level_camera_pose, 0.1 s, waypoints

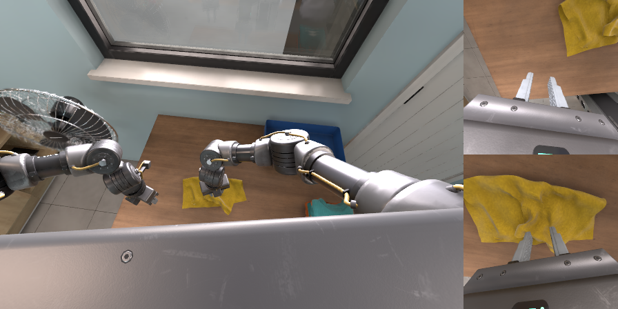R -67 802 249, 0 100 0, 95 0 31, 36. L -313 714 196, 1 100 -1, 89 -1 -45, 31. Base. Camera 855, 0 88 48, 100 0 0
R483700312500600500595500531036 L422678299501600499589499455031 B500500500

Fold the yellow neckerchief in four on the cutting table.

R487700307500600499591500541036 L422678299501600500590499456031
